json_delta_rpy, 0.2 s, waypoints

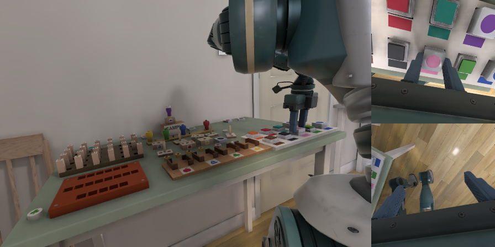R 384 -271 235, 0 0 -100, 0 -100 0, 110. L 343 69 35, 6 6 -100, 71 -70 0, 36. Base. Camera -361 210 211, 91 37 -20, 36 -93 -10

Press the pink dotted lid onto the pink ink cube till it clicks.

{"right": {"position": {"x": -0.2, "y": -0.2, "z": 0.3}}, "left": {"position": {"x": -0.4, "y": 0.3, "z": -6.6}, "rotation": {"roll": -0.3, "pitch": 0.6, "yaw": 0.0}, "grip": 0.25}, "base": {"forward": 0.3, "left": 0.3, "turn_left": -0.1}}
